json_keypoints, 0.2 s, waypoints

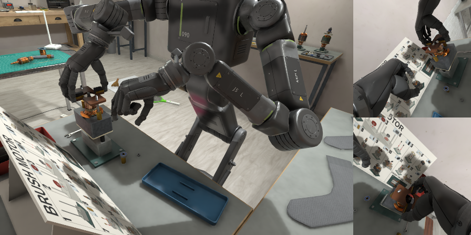R 446 -70 1027, -3 -2 -100, 100 -2 -3, 82, tips 15 -1 124, 21 96 125, 4 96 125, -13 91 121, -28 92 108. L 437 103 1018, 25 -17 -95, -78 55 -30, 25, tips 15 -19 124, 15 -75 126, 6 -43 74, -10 -40 66, -21 -39 60. Base. Camera 694 490 1303, -64 -56 -52, -69 72 6
{"right": {"points": [449.2, -67.7, 1147.2, 395.2, -68.4, 1028.6, 497.0, -70.7, 1026.0], "thumb": [15.1, -0.9, 124.2], "index": [20.7, 95.7, 125.4], "middle": [3.9, 96.2, 125.1], "ring": [-12.6, 90.6, 121.4], "little": [-27.8, 92.1, 108.1]}, "left": {"points": [407.3, 124.2, 1131.9, 419.9, 115.6, 1010.8, 454.8, 91.0, 1024.4], "thumb": [14.6, -19.1, 124.5], "index": [15.1, -74.8, 125.9], "middle": [6.4, -43.1, 74.5], "ring": [-9.8, -40.4, 66.0], "little": [-20.9, -38.7, 59.9]}, "base": [0.0, 0.0, 0.000]}

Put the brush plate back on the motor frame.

{"right": {"points": [449.1, -67.1, 1138.1, 402.4, -68.0, 1019.4, 489.3, -70.0, 1017.0], "thumb": [15.7, 17.5, 125.0], "index": [20.5, 84.8, 126.4], "middle": [4.0, 88.9, 125.2], "ring": [-12.6, 90.8, 121.4], "little": [-27.8, 92.8, 108.3]}, "left": {"points": [407.3, 124.2, 1131.9, 419.8, 115.8, 1010.8, 454.9, 90.9, 1024.5], "thumb": [14.7, -19.2, 124.5], "index": [15.1, -74.7, 125.9], "middle": [6.3, -43.1, 74.5], "ring": [-9.9, -40.8, 65.6], "little": [-20.6, -38.6, 59.9]}, "base": [0.1, 0.1, 0.000]}
